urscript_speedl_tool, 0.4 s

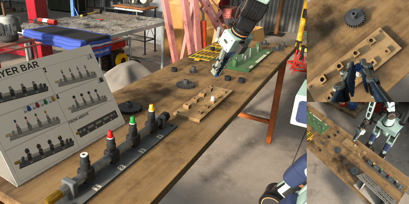R 251 382 1151, -26 87 42, 85 0 53, 13. Base. Camera 528, 0 41 91, 100 -1 0

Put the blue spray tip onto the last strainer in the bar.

speedl(in_tool([-0.054, -0.210, -0.064, 0.19, -0.10, -0.39]), a=5)
rq_move(254)
set_base([0.000, 0.000, 0.000])
